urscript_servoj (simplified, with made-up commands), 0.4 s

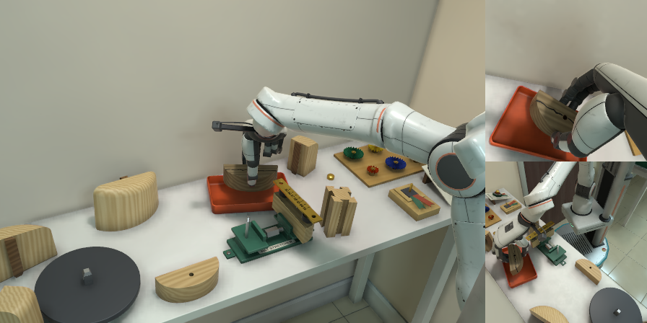R joints -41 18 90 -51 59 48, 613 364 888, 1 0 -100, 99 -11 1, 50, tips 20 30 177, 34 101 178, 8 101 178, -15 60 79, -31 60 72. Torso joints 319. Base. Camera -464 561 1681, 81 -13 -57, -11 -99 6
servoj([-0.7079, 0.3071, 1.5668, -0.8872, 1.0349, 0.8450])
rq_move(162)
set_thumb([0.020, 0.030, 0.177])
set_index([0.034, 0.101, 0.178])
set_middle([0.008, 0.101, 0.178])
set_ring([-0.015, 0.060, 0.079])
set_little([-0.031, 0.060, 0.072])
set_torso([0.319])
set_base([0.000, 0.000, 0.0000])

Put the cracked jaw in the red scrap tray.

servoj([-0.7082, 0.3131, 1.5818, -0.8916, 1.0145, 0.8679])
rq_move(190)
set_thumb([0.023, 0.056, 0.171])
set_index([0.032, 0.086, 0.175])
set_middle([0.008, 0.089, 0.174])
set_ring([-0.015, 0.061, 0.079])
set_little([-0.030, 0.059, 0.072])
set_base([0.000, 0.000, 0.0002])
